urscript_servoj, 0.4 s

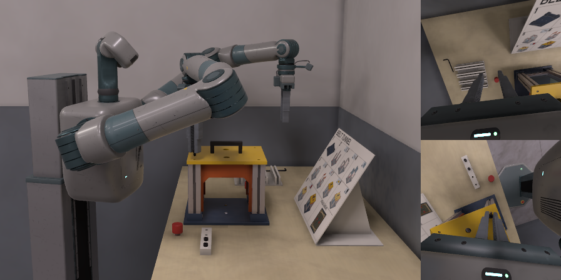R joints 111 9 -70 125 -61 96 -131, 323 29 240, 0 0 -100, -95 31 0, 12. L joints 141 55 -127 90 117 -97 40, 564 450 278, 0 0 -100, 21 -98 0, 42. Torso joints 552. Base. Camera 719 -1487 580, -22 96 -20, 97 22 0
servoj([1.9293, 0.1511, -1.2236, 2.1779, -1.0563, 1.6736, -2.2810]) # right
rq_move(232) # right
servoj([2.4638, 0.9627, -2.2223, 1.5768, 2.0358, -1.6950, 0.6927]) # left
rq_move(172) # left
set_torso([0.552])
set_base([0.000, 0.000, 0.0000])

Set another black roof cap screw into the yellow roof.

servoj([1.9161, 0.1461, -1.2358, 2.1882, -1.0752, 1.6655, -2.2727]) # right
rq_move(255) # right
